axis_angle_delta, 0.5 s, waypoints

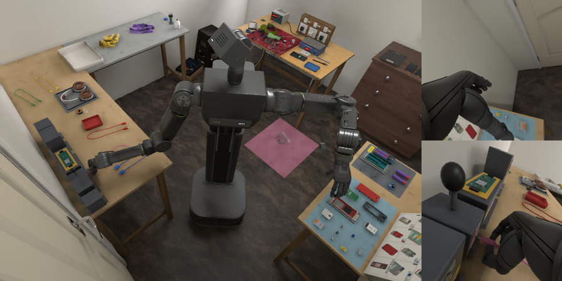R 236 -720 26, 24 -27 -93, -75 -66 0, 2, tips 14 28 90, 15 47 92, 5 38 53, -9 36 47, -18 35 43. L 393 411 344, 0 0 -100, -100 0 0, 81, tips 13 10 103, 18 -89 104, 3 -90 105, -11 -90 102, -24 -88 86. Base. Camera 898 -75 1213, -62 -1 -79, -6 100 4

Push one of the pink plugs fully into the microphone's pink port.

right position: 0.3 -0.2 0.0; gripper: 0.0; thumb: 0.2 0.9 -0.4; index: 0.2 -0.9 -0.5; middle: 0.0 -0.1 0.1; ring: 0.0 0.0 0.0; little: 0.0 0.0 0.0
left position: 0.0 0.0 0.0; rotation: -0.78 0.63 -0.02 0.1
base: 0.0 0.0 0.0
